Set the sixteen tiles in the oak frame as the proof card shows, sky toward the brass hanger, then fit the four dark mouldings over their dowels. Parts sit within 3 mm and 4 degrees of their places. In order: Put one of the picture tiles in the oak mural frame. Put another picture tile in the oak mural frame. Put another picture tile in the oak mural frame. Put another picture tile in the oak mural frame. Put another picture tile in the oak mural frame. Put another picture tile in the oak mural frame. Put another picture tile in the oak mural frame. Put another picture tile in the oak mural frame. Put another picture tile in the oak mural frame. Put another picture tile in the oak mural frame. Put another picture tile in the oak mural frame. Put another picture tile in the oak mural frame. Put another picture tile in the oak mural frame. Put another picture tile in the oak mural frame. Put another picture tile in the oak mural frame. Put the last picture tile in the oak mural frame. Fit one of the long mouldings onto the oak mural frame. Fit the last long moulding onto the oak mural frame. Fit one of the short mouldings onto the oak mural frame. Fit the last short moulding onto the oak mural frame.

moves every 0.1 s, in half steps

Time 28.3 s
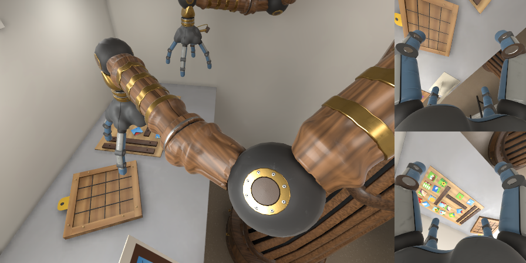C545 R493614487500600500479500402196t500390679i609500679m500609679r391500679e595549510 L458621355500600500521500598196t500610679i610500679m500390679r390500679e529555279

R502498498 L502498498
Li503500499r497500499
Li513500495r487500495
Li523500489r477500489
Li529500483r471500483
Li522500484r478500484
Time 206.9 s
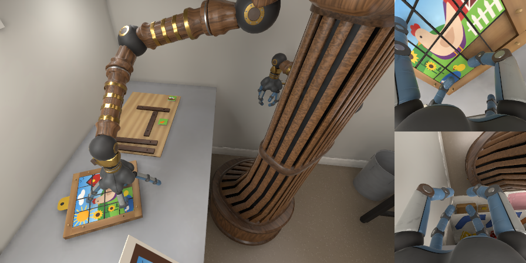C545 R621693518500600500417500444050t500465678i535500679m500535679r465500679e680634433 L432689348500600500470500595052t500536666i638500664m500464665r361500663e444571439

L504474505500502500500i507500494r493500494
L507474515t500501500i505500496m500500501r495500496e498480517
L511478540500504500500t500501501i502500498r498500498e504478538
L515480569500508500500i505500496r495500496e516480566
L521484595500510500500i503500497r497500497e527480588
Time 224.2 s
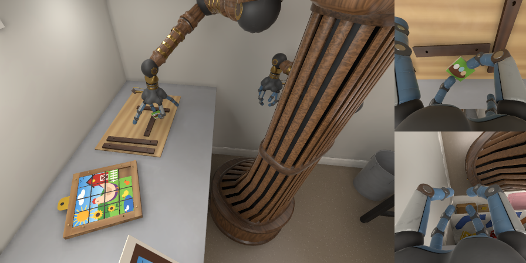C545 R622693518500600500417500444050t500465678i535500679m500535679r465500679e681633433 L447682462500600500436500577045t500533664i636500666m500469663r364500665e516553518

L468498370498454501500e398512460
L468498370498454501500e394512451
L468498370500452500500
L468498370500452500500
L468498370498454501500
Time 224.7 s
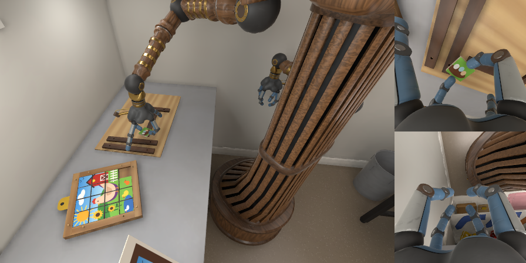C545 R622693518500600500417500444050t500465678i535500679m500535679r465500679e681633433 L439682430500600500410500544045t500533664i636500666m500469663r364500665e487557504

L468498370498454501500
L468498373498452501500e403510411
L469498372498452501500e408508404
L471504374500454500500e417514400
L471512378498454501500e428518397
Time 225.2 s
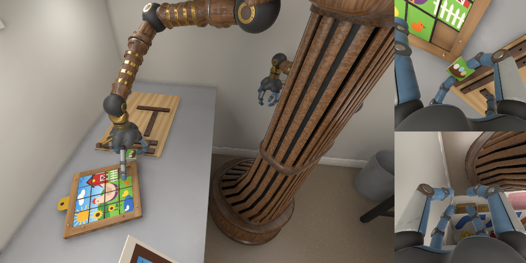C545 R621693518500600500417500444050t500465678i535500679m500535679r465500679e680633433 L428684390501600500400501494045t500533664i636500666m500469663r364500665e460561478

L475516396498458501500
L480516419498464501500
L489512450498476501500
L497504477500490503500
L501498494
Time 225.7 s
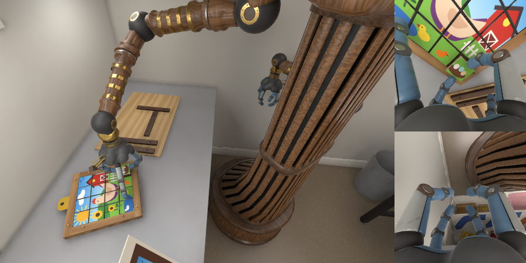C545 R621693518500600500417500444050t500465678i535500679m500535679r465500679e680634433 L424687374500600500405500470045t500533664i636500666m500469663r364500665e450564460

L502498499498500501500
hold
hold
hold
hold
L504496502
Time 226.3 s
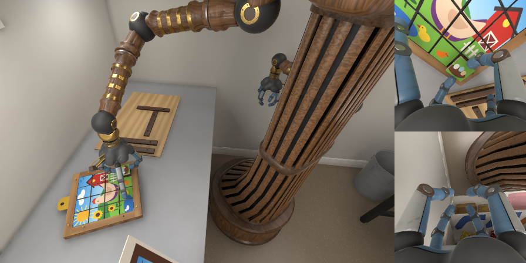C545 R621693518500600500417500444050t500465678i535500679m500535679r465500679e680634433 L424687374500600500404500470045t500533664i636500666m500469663r364500665e450565460

L505496504
hold
hold
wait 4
L500506497500498500500
L499514498501496502500
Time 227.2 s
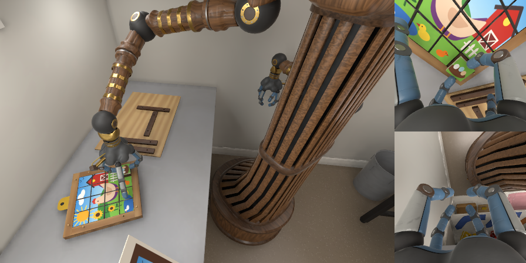C545 R621693518500600500417500444050t500465678i535500679m500535679r465500679e680634433 L424688374500600500405500470045t500533664i636500666m500469663r364500665e450565460

L500516497
L503514498500500500500
L503510500
L504508502
L504504502
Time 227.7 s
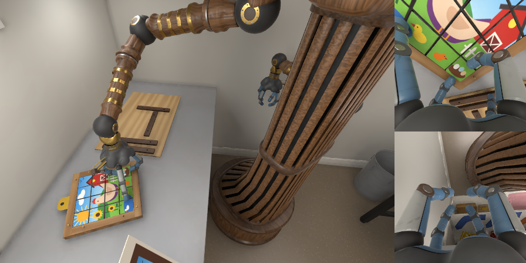C545 R621693518500600500417500444050t500465678i535500679m500535679r465500679e680634433 L424692374500600500405500469045t500533664i636500665m500469663r364500665e451567459

L501502502
L503504500
L503502500
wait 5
L501500502
L500498500
hold
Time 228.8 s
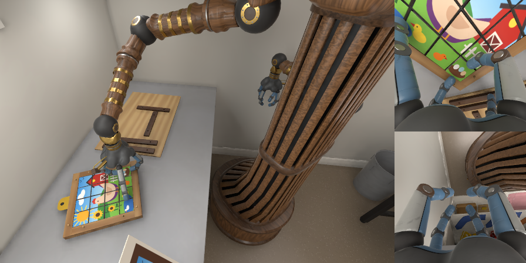C545 R621693518500600500417500444050t500465678i535500679m500535679r465500679e680634433 L424692374500600500405500469045t500533664i637500665m500469663r364500665e451568459

L500498500
L500500500
L500502500
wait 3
Li499500500m500502500
L500500500i500501500m500501500
L500498500t500501502i500500501m500499500
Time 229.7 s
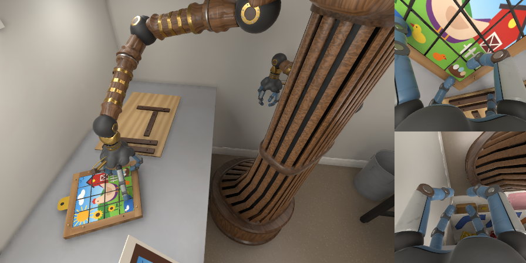C545 R621693518500600500417500444050t500465678i535500679m500535679r465500679e680634433 L424692374500600500405500469045t500532664i637500664m500468663r364500665e451568459

L502496499m500498500e495490496
L502490499t500504504i499500501m500497501e495488496
L503484500t500505504i499500500
L503480500t500501500i503500497m500497503r496500497
L504476499t500500499i507500494r493500495
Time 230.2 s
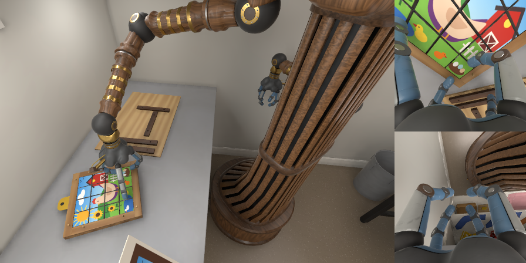C545 R621693518500600500417500444050t500465678i535500679m500535679r465500679e680633433 L423689375500600500405500469052t500536667i638500664m500464666r362500664e450565459

L503470498i508500494r492500494
L502466499t500500499
L502466499i503500498r497500497
L503468500i501500499r498500498
L503476500t500501501
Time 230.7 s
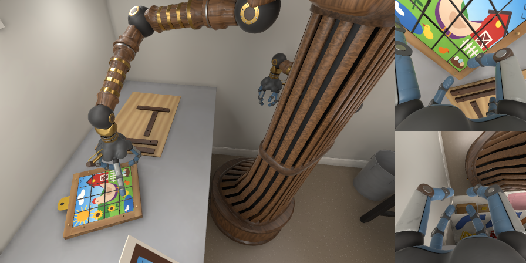C545 R621693518500600500417500444050t500465678i535500679m500535679r465500679e680633433 L423680375500600500405500469053t500535666i644500659m500463666r355500658e450560462

L502486499i502500498
L502492499
hold
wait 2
Lt500503502i501500499m500497502r501500501
Lt500518510i493500506m500481511r509500508
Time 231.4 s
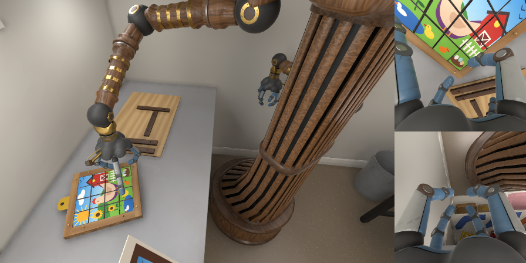C545 R621693518500600500417500444050t500465678i535500679m500535679r465500679e680633433 L423679374500600500405500469055t500537667i644500660m500463667r355500658e450559462

Lt500541515i481500513m500457515r522500515
Lt500559510i471500516m499441510r530500518
Lt500551501i474500513m499448501r526500513
Li485500506m500469496
Lt500512497m500487497
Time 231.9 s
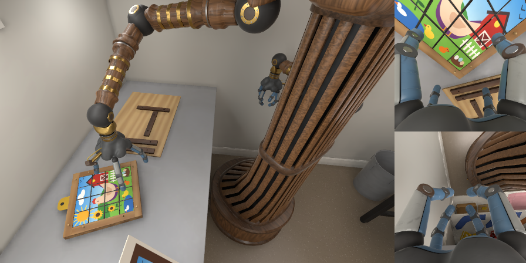C545 R621693518500600500417500444050t500465678i535500679m500535679r465500679e680633433 L423679374500600500405500469192t500606680i612500678m500395680r388500678e450559462

Lt500505499
hold
Lt500499500
L503498500t500490500i495500500m500505500r506500500
L504498502500502500500t500487500i489500500m500511500r511500500
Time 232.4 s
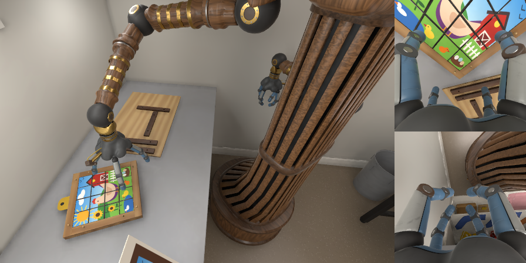C545 R621693518500600500417500444050t500465678i535500679m500535679r465500679e680633433 L423679374500600500405500469195t500607679i608500679m500392679r392500679e450559462

L502498506500508500500t500489500i488500500m500511500r512500500
L498498514500518500500t500493500i489500500m500511500r512500500e505498509
L496498524500524500500t500495500i489500500m500511500r512500500
L496498531500528500500t500496500i488500500m500511500r512500500
L496498534500530500500t500495500i488500500m500511500r512500500
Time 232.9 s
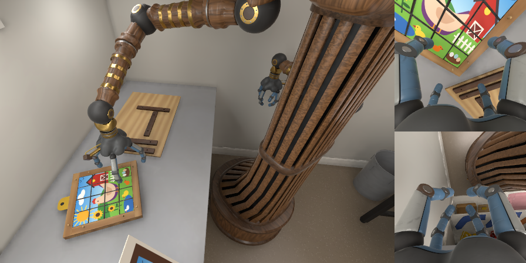C545 R621693518500600500417500444050t500465678i535500679m500535679r465500679e680633433 L422679380500600500401500487162t500593679i589500679m500411679r412500679e452560466

L494498535500532500500t500493500i488500500m500511500r512500500
L494498535500532500500t500492500i488500500m500511500r512500500
L494498535501532502500t500491500i488500500m500511500r512500500
L494498535501532502500t500491500i488500500m500511500r512500500e516500523
L496498534500530500500t500491500i488500500m500512500r512500500
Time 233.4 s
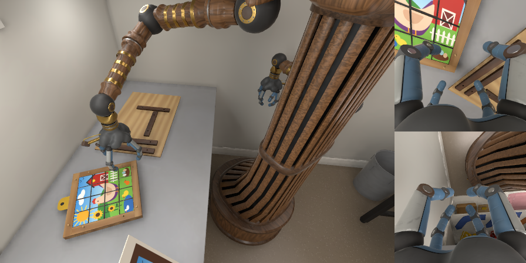C545 R621693518500600500417500444050t500465678i535500679m500535679r465500679e680633433 L420679389500600500402500518133t500580679i570500679m500428679r431500679e457561474

L495498536500530500500t500491500i488500500m500512500r512500500
L495498536500532500500t500491500i488500500m500512500r512500500
L494498535500532500500t500489500i488500500m500512500r512500500
L496498534500532500500t500488500i488500500m500513500r512500500
L494498535501532502500t500488500i488500500m500513500r512500500e516500521
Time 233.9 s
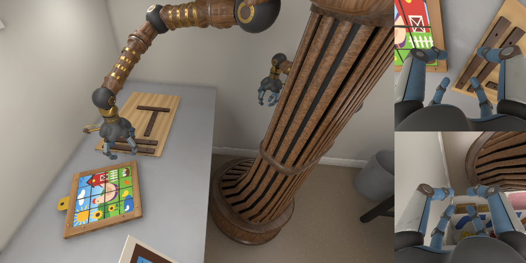C545 R621693518500600500417500444050t500465678i535500679m500535679r465500679e680633433 L418679400500600500412501548097t500563679i552500679m500446679r449500679e464563481

L494498535501530502500t500487500i488500500m500513500r512500500
L494502535500530500500t500487500i487500500m500513500r512500500
L496510534500532500500t500487500i494500500m500506500r506500500
L496518534500530500500t500487500i495500500m500506500r505500500
L495524526500526500500t500498499i497500499m500504499r503500499
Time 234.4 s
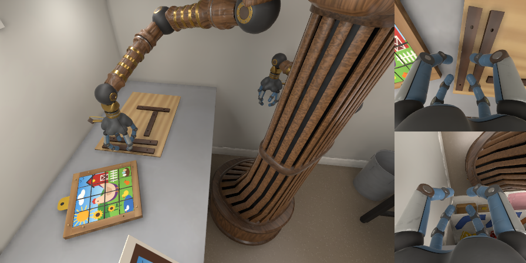C545 R621693518500600500417500444050t500465678i535500679m500535679r465500679e680634433 L416682409500600500430501572061t500542679i538500679m500461679r463500679e469566487

L497524520501520502500t500499499i494500499m500507499r505500499
L500516510501512502500t500495500i499500500m500502500r501500500
L502506503t500496499i498500499m500502499r502500499
L503500500500502500500t500497499i498500499m500502499r502500499
Lt500497500i501500500m500498500r499500500
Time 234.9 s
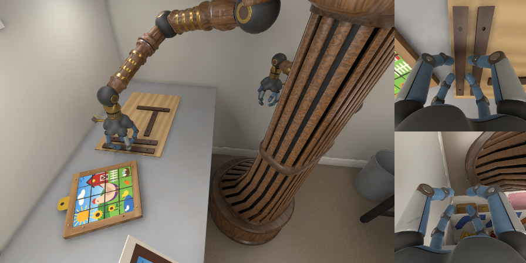C545 R621693518500600500417500444050t500465678i535500679m500535679r465500679e680634433 L415686412500600500439500579051t500538678i533500678m500467678r467500678e471569487

Lt500499500i499500500m500501500r501500500
Lt500499500
L502500499t500500501i502500501m500498501r498500501
L502508499501500502500t500499500i499500500m500501500r501500500
L502514499t500499501i502500501m500498501r498500501e494502492
L502518499t500499500e497506492
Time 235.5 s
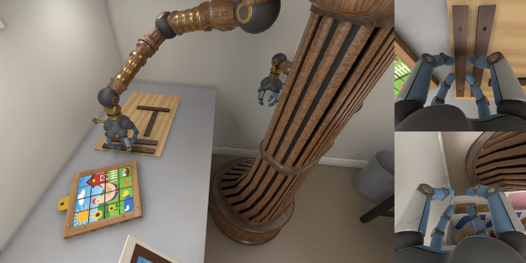C545 R621693518500600500417500444050t500465678i535500679m500535679r465500679e680634433 L415688412500600500439500579049t500536679i533500678m500467679r467500678e470570486

L502514499m500498500
L503510498i501500500
L503504498
L502504496500502500500
L501504494
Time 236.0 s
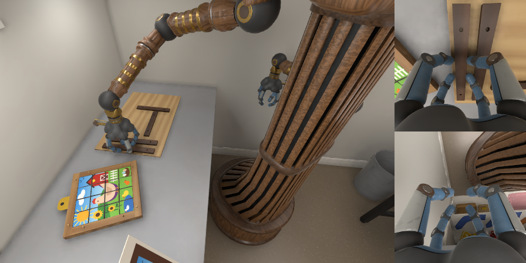C545 R621693518500600500417500444050t500465678i535500679m500535679r465500679e680633433 L415691412500600500439500579051t500535679i535500679m500465679r465500679e470572485

L504504495500500500500
hold
L503500498t500498500i498500500m500502500
Lt500495500i495499500m500505500
hold
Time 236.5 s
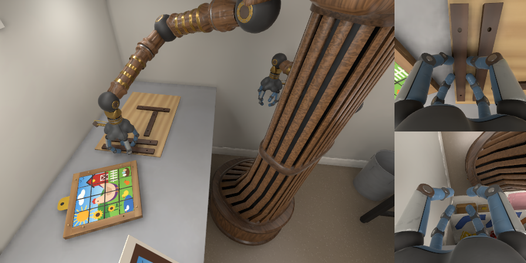C545 R621693518500600500417500444050t500465678i535500679m500535679r465500679e680633433 L415692411500600500439500579047t500533679i534501679m500466679r465501679e470573484

Lt500501500i499499500m500505500
Lt500497498i495500498m500503498r505500498
Lt500491496i488500495m500510495r512500495
L503500500t500485494i481500491m499517492r519499492
Lt500485493i480501490m499518491r518499492
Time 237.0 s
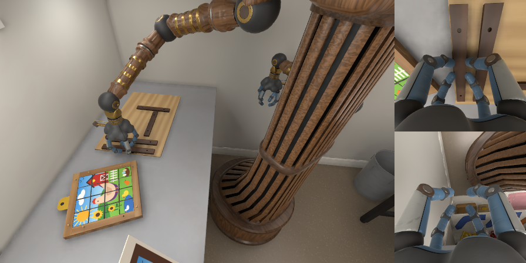C545 R621693518500600500417500444050t500465678i535500679m500535679r465500679e680633433 L415692411500600500439500579038t500530678i528497677m503472677r472503676e470573484

Li483504492m497516492r514497494
Li487508495m495513494r510495496
Li487509494m493513494r510494496
Lt500492497i486504493m496513493r512496494
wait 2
L504498499
L504494499
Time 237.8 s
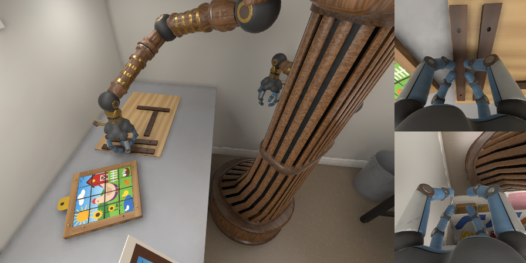C545 R621693518500600500417500444050t500465678i535500679m500535679r465500679e680633433 L415691411500600500439499579030t500525676i525495676m505475676r475505676e470572485

L502486499
L502478499
L503474500
L503476500
L502482499
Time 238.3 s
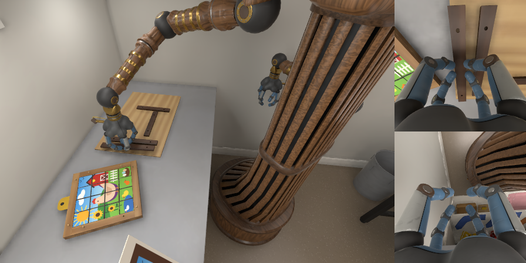C545 R621693518500600500417500444050t500465678i535500679m500535679r465500679e680633433 L415686411500600500439500579029t500525676i525494676m505476675r475505676e470570486

L502488499
hold
hold
hold
L501486494500504500500
L495474484500508500500
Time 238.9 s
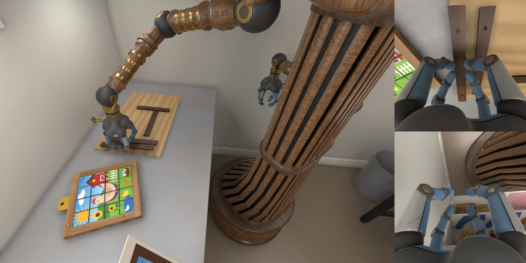C545 R621693518500600500417500444050t500465678i535500679m500535679r465500679e680633433 L415684411500600500440500580029t500525676i525494676m505476675r475505676e470569486

L482472461500520500500e476496476
L471478436500534500500e463506455
L459484411500544500500e453522433
L451490394500550500500e447528415
L446494388501552502500e445524403
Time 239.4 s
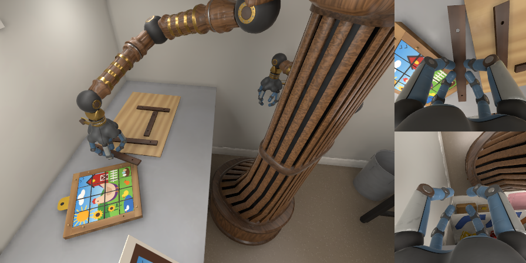C545 R621693518500600500417500444050t500465678i535500679m500535679r465500679e681634433 L405679391501600500471500596029t500525676i525494676m505476675r475505676e459572471

L446496385501552502500e449524395
L446496385500552503500e456524390
L448498386500552503500e460518387
L446502388500552503500
L448506391500550503500
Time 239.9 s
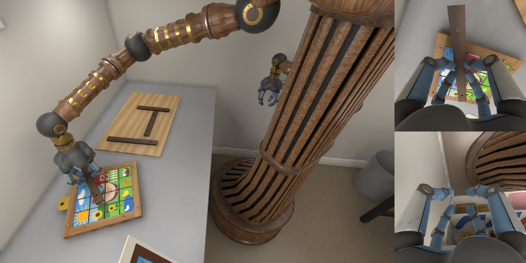C545 R621693518500600500417500444050t500465678i535500679m500535679r465500679e680634433 L389680359501600500522499598029t500525676i525494676m505476675r475506676e447578439

L456510407500544503500
L467512427500538503500e490504409
L479508456499526506500e495502441
L490502480499512506500
L498500494500504503500
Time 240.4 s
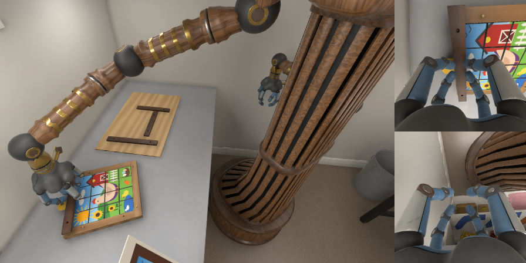C545 R621693518500600500417500444050t500465678i535500679m500535679r465500679e680633433 L381683342501600500550499586029t500525676i525494676m505476675r475506676e444580417

L500498500
hold
hold
L503498500498500501500
hold
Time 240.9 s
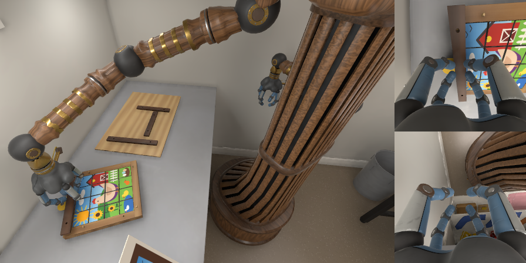C545 R621693518500600500417500444050t500465678i535500679m500535679r465500679e680633433 L380684342500600500551500586029t500525676i525494676m505476675r475506676e444581417

hold
hold
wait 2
L500498500
L498500501500502500500
L500504500
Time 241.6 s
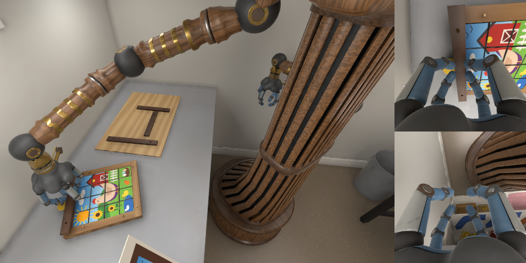C545 R621693518500600500417500444050t500465678i535500679m500535679r465500679e680633433 L380684342500600500551500586029t500525676i525494676m505476675r475506676e445581417

L503506500
L504504499
L503504500
L503504500
L502504499
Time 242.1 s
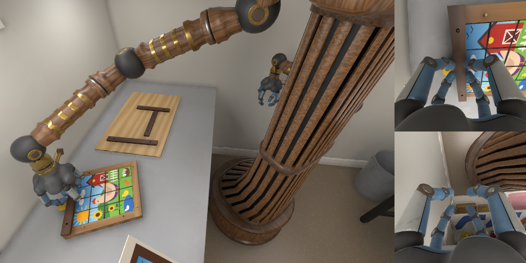C545 R621693518500600500417500444050t500465678i535500679m500535679r465500679e680633433 L380686342500600500551500586029t500525676i525494676m505476675r475506676e445582416

L502504499
L502504499
L502504499
L502502499
hold
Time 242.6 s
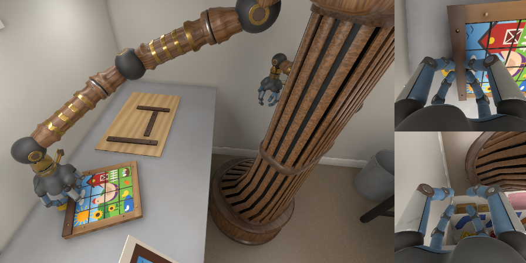C545 R622693518500600500417500444050t500465678i535500679m500535679r465500679e680633433 L380687342500600500552500586029t500525676i524494676m505476675r475506676e445582415

hold
Lt500495497i490504495m496509496r509496495
L502500499t500502500i499504499m496500500r501496499
L502498499t500510502i509504502m496490503r491496502
L502494499t500513503i513504503m496486504r488496503
L503490500t500512503i514505503m497487503r488495503
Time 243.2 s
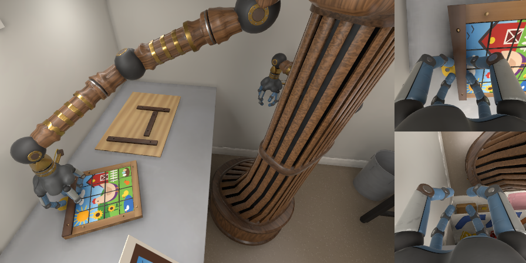C545 R621693518500600500417500444050t500465678i535500679m500535679r465500679e680633433 L380687342500600500551500586050t500536678i534498678m501466678r466502678e445582415

L503484500i507503502m499493502r494497502
L503478500t500501501i502501501
L504476502t500497500i497500500m500502500r502500500
L505482506500496500500t500496498i494500498m500506498r505500498
L508488514500492500500t500497500i498500500m500502500r502500500
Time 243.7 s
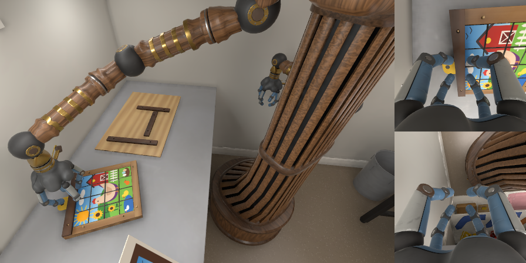C545 R621693518500600500417500444050t500465678i535500679m500535679r465500679e680633433 L380682343500600500550500587050t500536678i535500678m500466678r465500678e445581419

L520490535500482500500t500496499i494500498m500506498r506500498e499490544
L529490564500470500500t500492497i489500496m500511496r511500496
L540490591500462500500t500501501i501500501m500499501r499500501
L550494608502458499500e524494613
L554498615502456499500t500505502e530488614
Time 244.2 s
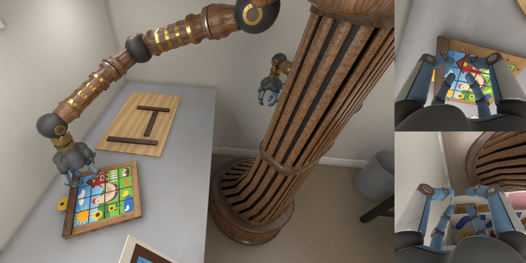C545 R621693518500600500417500444050t500465678i535500679m500535679r465500679e680634433 L390681365499600500519500598048t500534679i533500679m500467679r466500679e448579442

L554498615500454497500e537488610
L552498614500454497500e543486605
L554500615500454497500i501500500m500499500e547478603
L554498615500456497500
L554498615500456497500
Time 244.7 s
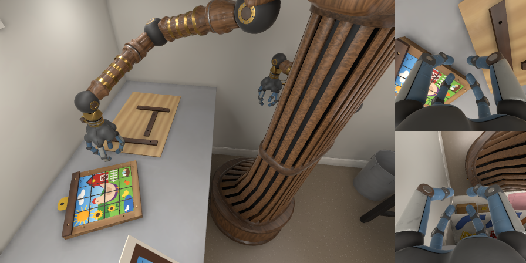C545 R621693518500600500417500444050t500465678i535500679m500535679r465500679e680634433 L405680397499600500475500597051t500535679i535500679m500465679r465500679e461573473

L554506615502454499500e558474584
L550512611502456499500e556472576
L545518594500462497500e548478559
L536520573500468497500
L521514544502478499500
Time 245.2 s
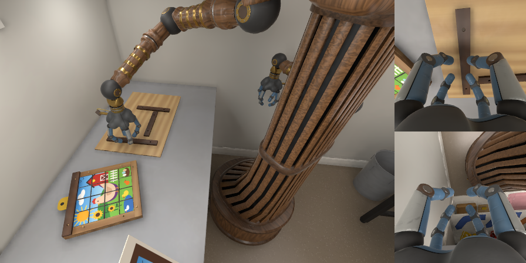C545 R621693518500600500417500444050t500465678i535500679m500535679r465500679e681634433 L416685423500600500441500581051t500536679i535500679m500465679r465500679e476567493

L510506520502488499500
L505500506
L501498502500500500500
hold
L503498500
